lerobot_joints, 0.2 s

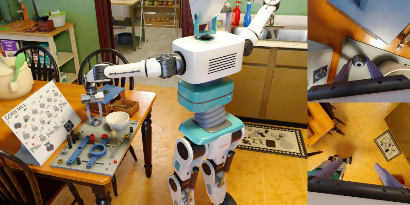R joints -9 128 32 100 -49 100 -152, 363 -356 1215, 0 0 -100, 0 -100 0, 128. L joints 78 53 -107 61 95 -78 -8, 454 482 788, -24 8 -97, -28 -96 -1, 55. Torso joints 393. Base. Camera -1011 911 1732, 76 -43 -49, -51 -86 -3
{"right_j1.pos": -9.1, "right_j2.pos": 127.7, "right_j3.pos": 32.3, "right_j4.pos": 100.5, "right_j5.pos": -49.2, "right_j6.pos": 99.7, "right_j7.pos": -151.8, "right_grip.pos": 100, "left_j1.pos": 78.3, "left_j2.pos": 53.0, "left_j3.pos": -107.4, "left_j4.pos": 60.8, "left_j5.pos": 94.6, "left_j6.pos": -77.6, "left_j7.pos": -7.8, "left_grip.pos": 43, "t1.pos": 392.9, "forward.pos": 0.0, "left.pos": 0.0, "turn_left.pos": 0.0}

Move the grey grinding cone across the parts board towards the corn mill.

{"right_j1.pos": -9.3, "right_j2.pos": 127.8, "right_j3.pos": 32.4, "right_j4.pos": 100.3, "right_j5.pos": -49.1, "right_j6.pos": 99.7, "right_j7.pos": -151.8, "right_grip.pos": 100, "left_j1.pos": 78.1, "left_j2.pos": 53.2, "left_j3.pos": -107.2, "left_j4.pos": 61.0, "left_j5.pos": 94.8, "left_j6.pos": -77.2, "left_j7.pos": -8.4, "left_grip.pos": 36, "t1.pos": 392.5, "forward.pos": 0.1, "left.pos": -0.1, "turn_left.pos": 0.0}
